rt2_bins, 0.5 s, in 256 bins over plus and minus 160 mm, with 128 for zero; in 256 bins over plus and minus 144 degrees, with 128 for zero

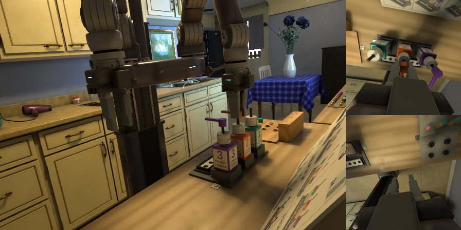R 285 -374 229, -1 1 -100, 1 -100 -1, 30. L 389 -29 173, -1 0 -100, 1 -100 0, 22. Base. Camera 715 -634 347, -69 69 -23, 72 68 -11

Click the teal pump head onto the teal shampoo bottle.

0 128 128 128 128 128 128 173 128 128 128 128 128 128 155 128 128 128
